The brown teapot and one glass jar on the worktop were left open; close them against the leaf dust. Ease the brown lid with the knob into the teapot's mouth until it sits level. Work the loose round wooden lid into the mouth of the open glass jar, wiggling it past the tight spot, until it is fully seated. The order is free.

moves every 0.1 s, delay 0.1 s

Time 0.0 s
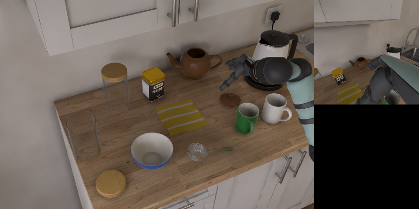C544 R555688476441577523533498594096t515488623i526605624m505606625r484606622l460602603e620703410

hold
B501505500
B505516500
B509531499
B512543499
B514551499
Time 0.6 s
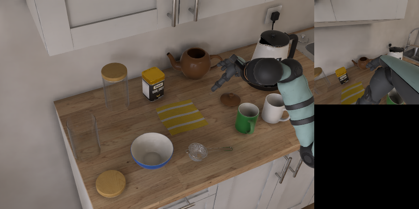C544 R545688475441577523533498594096t515488623i526605624m505606625r484606622l460602603e613703409

B515552499
B514547499
B511537499
B507524500
hold
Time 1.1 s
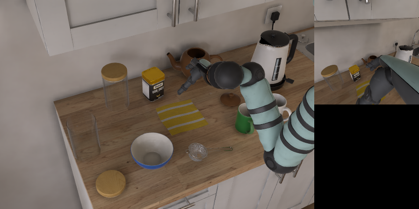C544 R519688471441577523534498594096t515488623i526605624m505606625r484606622l460602603e586703405

hold
hold
hold
hold
hold
hold
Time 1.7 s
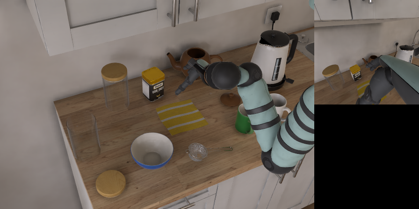C544 R519688471441577523534498594096t515488623i526605624m505606625r484606622l460602603e584703405

Rt500499500i500502499
Rt500492497i501510495m500506497r500503499l500501500
Rt500483491i502520488m500516491r499509495l499506496
Rt500478486i503525482m500522484r498518488l497514490
Rt500483488m500520484r498519486l495520482
Rt500491492i501510489r498517486
Rm500505495
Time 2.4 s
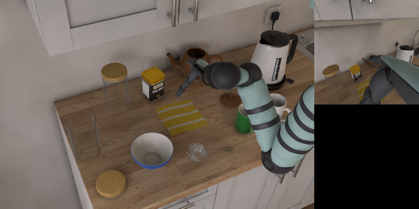C544 R519688471441577523534498594096t515466610i528628610m505628610r482623611l458614594e584703405

Rr499505495
Ri500500499l499504495
R499500500
R497501498499499500500l499503496
R492503495498496499500
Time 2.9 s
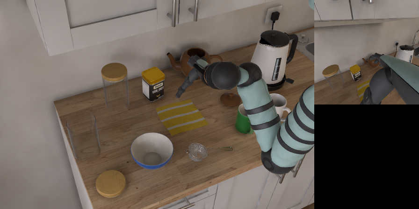C544 R519688471441577523533498594096t515463607i529632605m505633605r481633602l455624583e584703405

R487506492497494499500
R482508490496492499500
R478509486496490499500
R474510483495488499500
R472511480495486498500
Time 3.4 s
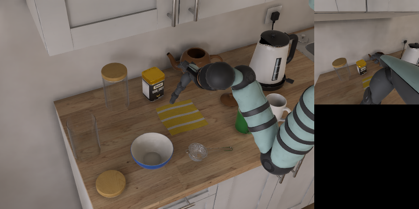C544 R511691466440579511521503598096t515463607i529632604m505633605r481633602l455625582e583703404

R469512477495485499500
R467513475495484499500
R467514473496483499500
R467515472497482500500
R468516471497483500500
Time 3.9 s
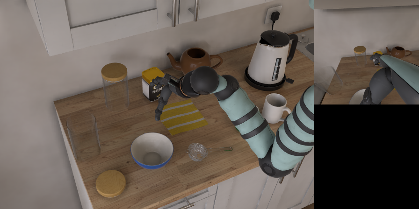C544 R493698452443581486492512599096t515463607i529632604m505633605r481633602l455625582e581703402

R468517471498483500500
R470518472500484500500
R474520472502485500500e500500494
R477522474503486500500e501501492
R481524475504487499500e501501493
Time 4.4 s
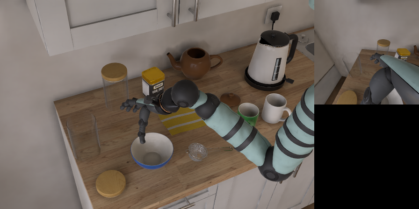C544 R476708435452581467461514591096t515463607i529632604m505633605r481633602l455625582e580703399

R484525478506488498500
R487526481507490498500
R491527481507491497500
R495526484508492497500
R498526486508493496500
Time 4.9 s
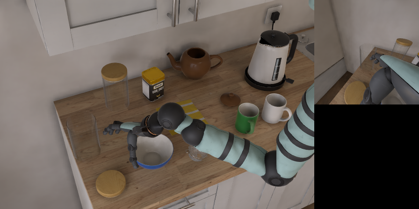C544 R468723423463587467442507581096t515463607i529632604m505633605r481633602l455625582e580704395

R500525488508494496500
R501522491508494496500
R504519492508495496500
R504516494507496496500
R504514495506497496500
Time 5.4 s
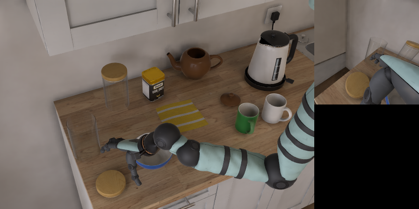C544 R469736417473594477433499574096t515463607i529632604m505633605r481633602l455625582e581704393

R503510497504498497500
R502506498503499498500
R501503500
R500501499
hold
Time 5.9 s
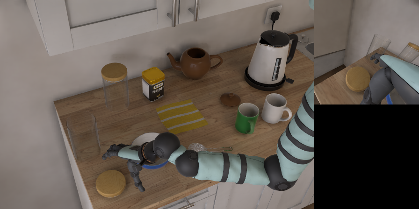C544 R471741415478596483430497572096t515463607i529632604m505633605r481633602l455625582e581704392

hold
hold
R495502501i500497503m500497503r500497503l500498503
R490506502t500504504i500498502m500499501r501494506l501496506
R483510503t500501500i500499501m500499501r500499501l500499502
R478514504t500503502i500497503m500497503r500497502l501498503
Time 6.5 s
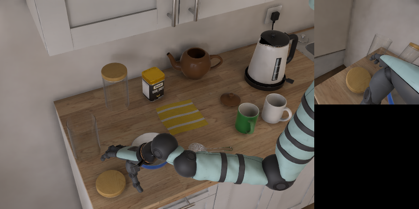C544 R468742416478596483431497572096t515463608i529630606m505631607r481630605l456623585e579703392

R478517504t500505504i499493506m500493506r501495504l501495505
R482519504t500508508i499490508m500490508r501491507l502492508
R489517502t500511507i499490508m500489508r501490508l502491508
R495514501t500506504i499493506m500493506r500495504l501497503
R499512500i499495503m500496503r500496503l501497503
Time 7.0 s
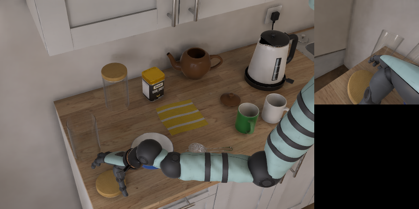C544 R458751418479596483430497572096t515472616i528621615m505621615r482621612l458614594e571702394

R500510500i500496503m500496503r500496503l501497503
Rm500497502
Rt500501500
R500500500t500502500i500499500
Rt500504501i500496502m500497502r500496502l501497502
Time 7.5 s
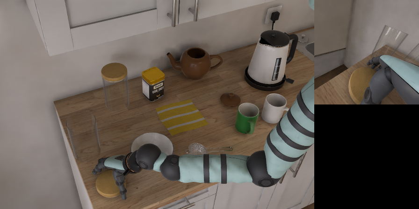C544 R458755418478596483430497572096t515476618i527615620m505615620r483615617l459610598e570702394

Rt500504502i499494504m500495503r501495503l501495503
Rt500504502m500495503r500495503l501495503
Ri499493503m500495503r500496503l501496503
Rt500501500i499492503m500495502r500495502l501497503
Rt500502501m500495502r501495502l501496503
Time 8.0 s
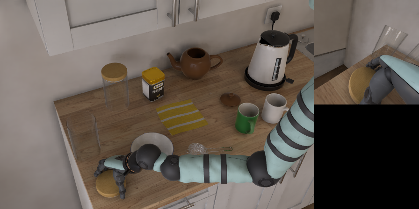C544 R458756418478596483430497572096t515482620i526605625m505608625r484608621l460604602e570702394

Rt500504503m500495501r501495501l501496502
Ri500499500m500495500r500496500l501496502
Rt500505503i500501500m500496500r500495500l500499501
Rt500506502m500496500r500495500l500501500
Rt500506502m500495500r500495500l500501500
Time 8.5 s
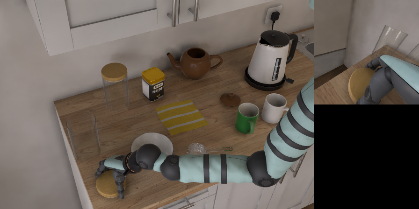C544 R458755418478596483430497572096t515486622i526603625m505602625r484601622l461599605e570702394

Rt500512503i500493502m500497500r500496500l501497501
Rt500528505i499484503m500492500l501495502
Rt500544503i498476504m500486501
Rt501545501i498476503m500484500r500493501
Rt502546501i498474502m500482500r501492501l500502499
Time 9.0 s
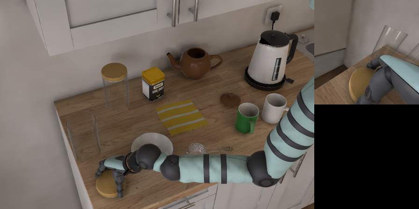C544 R458755417478596483430497572094t515493624i525601626m505602625r485598622l463592608e570702394

R500501501500499500500i498473502m500481500l500502499
Rt503544501i498474502
Ri498475502
hold
R500497500
R500490500500501500500
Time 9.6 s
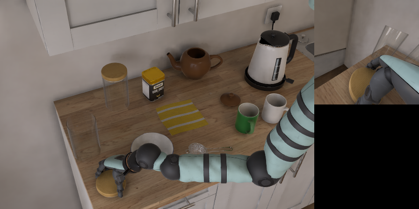C544 R458755418479596483430497571093t515492624i525599626m505601625r485596622l463590609e570702394

R499480501500502500500
R498471502500502500500
R497462504500503500500
R495455506500504500500
R493452509500504500500
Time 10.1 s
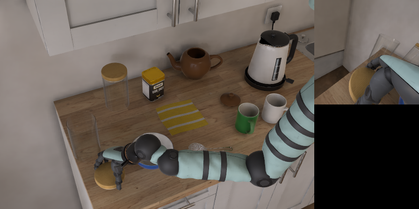C544 R458743419478596484433497574093t514492624i525599626m505601625r485596622l463590609e568701393

R492452511500505500500
R489453514500506500500
R486456518500506499500
R482462525500507499500
R478471532500508499500t504545501i498477502r500493501
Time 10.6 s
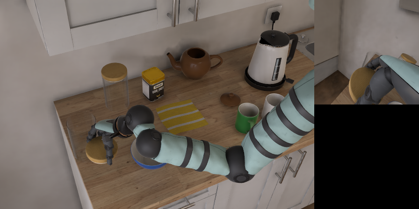C544 R452717426475596486441497580093t514492624i525599626m505601625r485596622l463590609e549694393

R475483537501508499500
R473494540501508499500
R474502538500508500500
R476505534500507500500t503544501i499476502r500494500
R482506526500506500500
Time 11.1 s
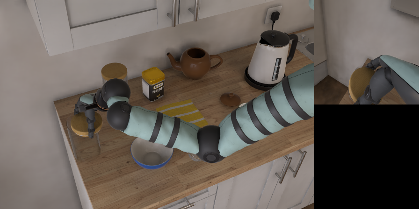C544 R439709446475596489453498588093t516492624i525599626m505601625r485596622l463590609e532682401

R488503517501504501500
R494502509501502501500
R497501505
hold
hold
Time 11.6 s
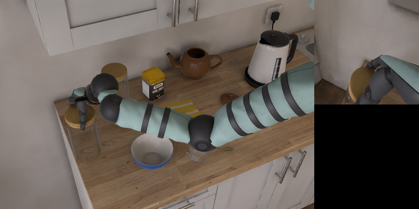C544 R433711455474596491459497591093t516492624i525599626m505601625r485596622l463590609e528678405

hold
R499504499501500499500t501543501i499477502r500493501
R499508499
R500509499501500499500
R501508500i499477502r500494500
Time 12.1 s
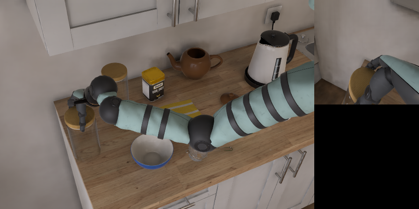C544 R432713454475596492459497591092t515492624i525599626m505601625r485596622l463591608e528678404

R500507500
R500507500
Ri499477502r500493501
R500501500i499477502r500493501
Ri499477502r500493501
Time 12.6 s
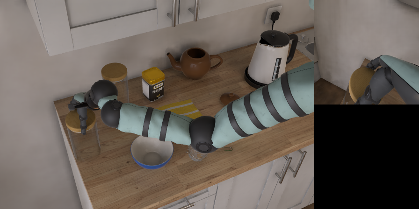C544 R432716454475597493459496591092t515492624i525599626m505601625r485596622l463591608e529679404

Ri499477502r499494500
Ri499477502r499494500
R500502500500498499500i499477502r499493501
R500504499i499477502r500493501
R500504499500502500500i499477502r499493501
R501506499500505500500i499477502r499494501
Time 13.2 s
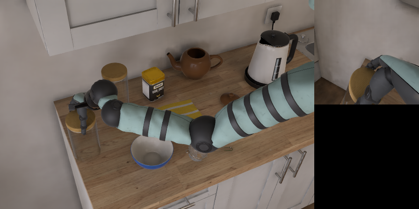C544 R432717454476597493458496591092t515492624i525599626m505601625r485596622l463591608e529678404

R501507498500501500500t502542502i499477502r499493501
R502508498500496500500i499477502m499481500r499493501
R502508498500498499500t503542502i499477502r499494501
R502509497500503499500i499477502r499494500
Ri499477502m499482500r499494500
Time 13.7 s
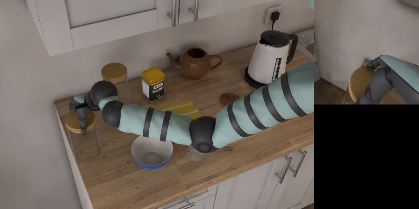C544 R432717454476597493458496591093t516492624i525599626m505601625r485596622l463591608e530679404

R502509498500499500500i499477502r499494500
R502507499i499477502r499493501
R502504499i499477502m499482500r499493501
R501501499i499477502m499482500r499493501
R501499500t502542502i499477502m499482500r499494501
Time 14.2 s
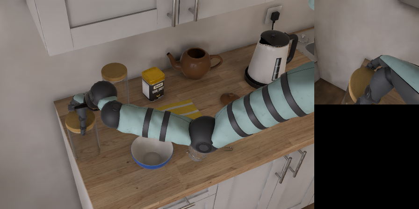C544 R432717454475597493459496591093t516492624i525599626m505601625r485596622l463592608e529679404

R501498500500500500500i499477502m499482500r499494500
R500497500i499477502m499482500r499494500
Ri499477502m499482500r499494500
R499497500i499477502m499482500r499493501
Ri499477502m499482500r499493501
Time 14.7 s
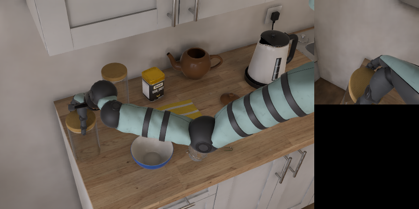C544 R433717454476597493459496591093t515492624i525598626m505600626r485596622l463592608e529678404

Ri500477502m499482500r499494501
Ri500477502m499482500r499494500
Ri500477502m499482500r499494500
R500500501i500477502m499482500r499494500
R500501501i500477502m499482500r499494501
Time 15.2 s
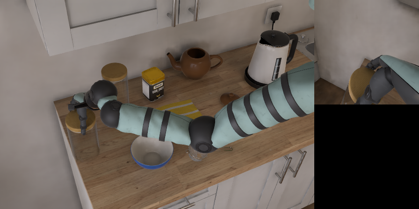C544 R433716454476597493459496591093t515492624i525598626m505600626r485596622l462592608e529678404

R500501500i500477502m499482500r499494501
R500502500t501529503i500484502m499487500r499495500l500501500
Rt500508502i500495501m500496500r500499500
Rt500499500i500501500m500501500r500501500
hold
Rt500501499m500501500r500501500l500501500
